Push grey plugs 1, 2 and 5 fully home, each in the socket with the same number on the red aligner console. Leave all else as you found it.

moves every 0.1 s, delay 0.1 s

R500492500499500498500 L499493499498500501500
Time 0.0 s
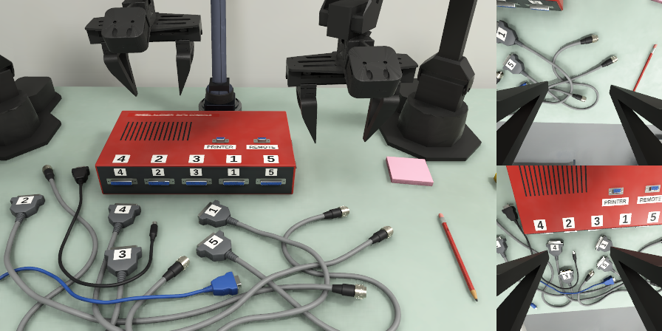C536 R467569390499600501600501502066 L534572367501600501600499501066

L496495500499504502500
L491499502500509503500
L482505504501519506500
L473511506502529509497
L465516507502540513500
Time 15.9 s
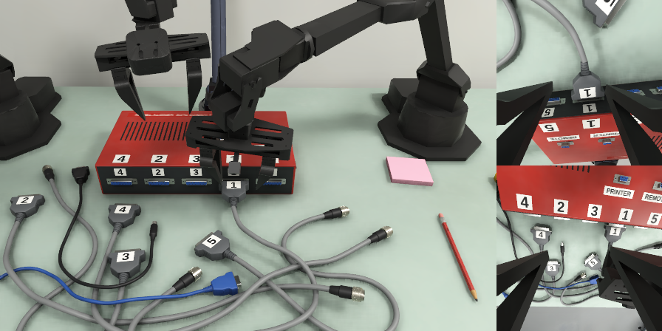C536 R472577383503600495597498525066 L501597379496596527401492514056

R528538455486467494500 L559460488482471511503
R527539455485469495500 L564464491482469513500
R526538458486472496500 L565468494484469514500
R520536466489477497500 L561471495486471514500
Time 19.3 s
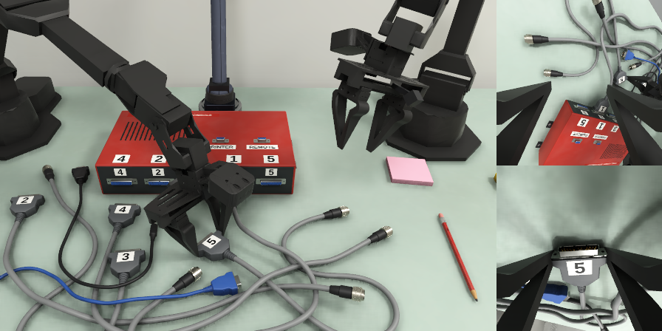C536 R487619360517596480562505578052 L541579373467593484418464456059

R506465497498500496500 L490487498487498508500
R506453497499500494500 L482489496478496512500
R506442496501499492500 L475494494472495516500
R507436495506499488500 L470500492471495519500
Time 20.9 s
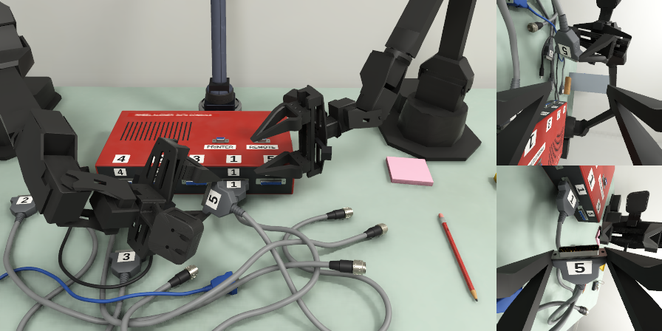C536 R491595363565544562531410531052 L506586371413509452492400496059

R510475509524494474500
R508478507515496481500
L496491497498501504500
hold
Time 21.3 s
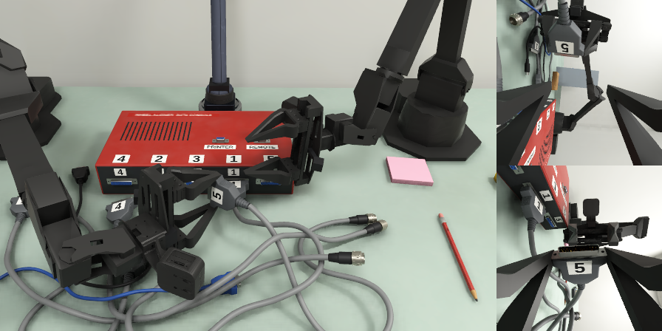C536 R492593364569509572510401503052 L504586371410499456503400496059

R505482504
hold
L497492499
L496493497499500502500
L493495493498498502500
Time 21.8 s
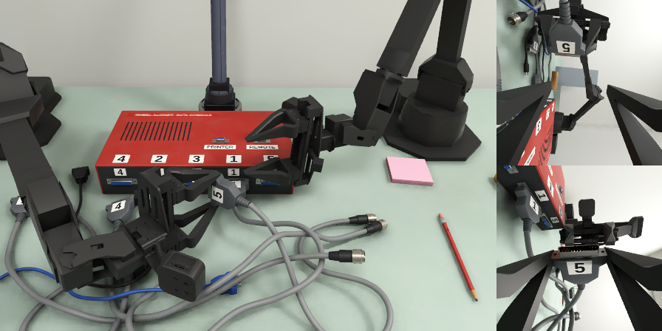C536 R492593364569507572509400501052 L504585371410498457503400497059

L489498486497496502500
L486503476496493503500
L485505472497492503500
L488504473497493503500
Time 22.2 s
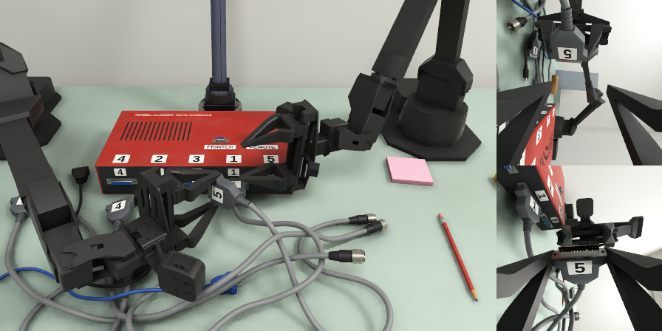C536 R492593364569507572509400501052 L501587368411498454504400498059

L491500480498495503500
L494497488498497503500
hold
hold
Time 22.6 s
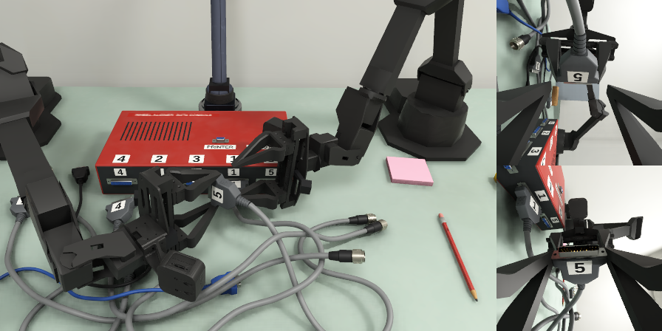C536 R492593364569507572509400501052 L499590361415496448504400500059

hold
L496491493499499502500
L496492489
L495493484500499501500
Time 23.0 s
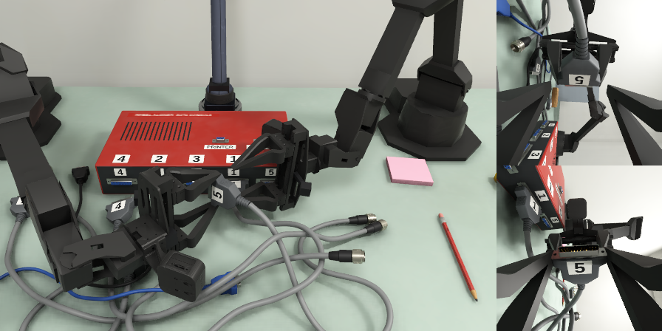C536 R492593364569507572509400501052 L499591361415496447505400500059

L494494481
L494493482
L494492486
L495492491
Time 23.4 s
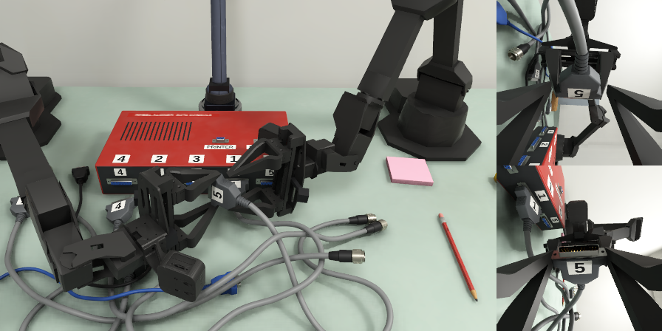C536 R492593364569507572509400501052 L498591356416497446504400499059

hold
hold
L498492496499500502460
L498492496499500502460
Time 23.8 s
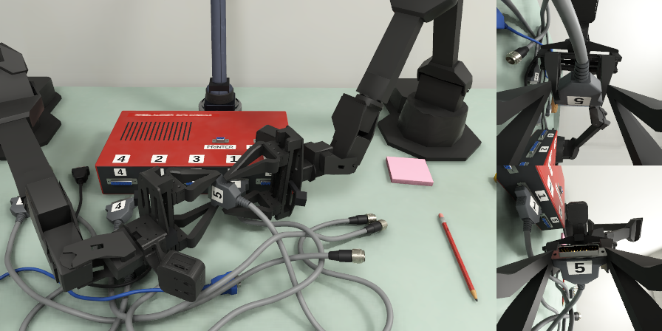C536 R492593364569507572509400501052 L497591355416497447504400499059

L498492496499500502460
L499492496499500502460
L499492497499500502460
hold
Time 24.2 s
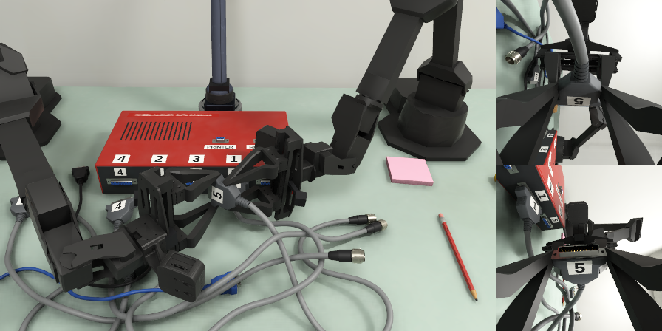C536 R492593364569507572509400501052 L497591355415497447504400499040

hold
hold
hold
R505483504497498493514
